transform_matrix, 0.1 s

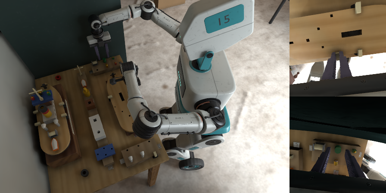R 579 -319 82, 0 0 -100, -94 -35 0, 46. L 382 9 80, -6 -2 -100, 35 -94 0, 11. Base. Camera 346 599 1011, -2 -54 -84, -100 4 0
right matrix: 0.348 -0.938 -0.002 0.579 -0.938 -0.348 0.000 -0.319 -0.001 0.002 -1.000 0.082; gripper: 0.046
left matrix: 0.935 0.348 -0.059 0.382 0.348 -0.937 -0.021 0.009 -0.063 -0.001 -0.998 0.080; gripper: 0.011
base: 0.000 0.000 0.000

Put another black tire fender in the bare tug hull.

left matrix: 0.935 0.349 -0.059 0.382 0.348 -0.937 -0.021 0.009 -0.062 0.000 -0.998 0.075; gripper: 0.000
